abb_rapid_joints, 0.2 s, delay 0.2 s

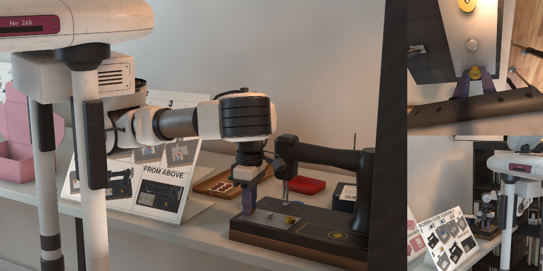R joints 77 103 -98 137 93 -74 115, 563 -57 922, 0 0 -100, -83 -56 0, 24. Torso joints 681. Base. Camera -306 -1258 1505, 50 82 -26, 85 -52 0
MoveAbsJ [77.4,103.4,-98.5,137.4,92.8,-74.3,114.7], vmax, fine, tool0;
g_MoveTo 23.5;
Set_torso [681.0];
Set_base [0.0,0.0,0.0];

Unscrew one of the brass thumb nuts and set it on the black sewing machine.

MoveAbsJ [77.5,102.3,-97.5,137.3,92.8,-76.1,69.1], vmax, fine, tool0;
g_MoveTo 0.4;
Set_base [-0.2,0.0,0.0];
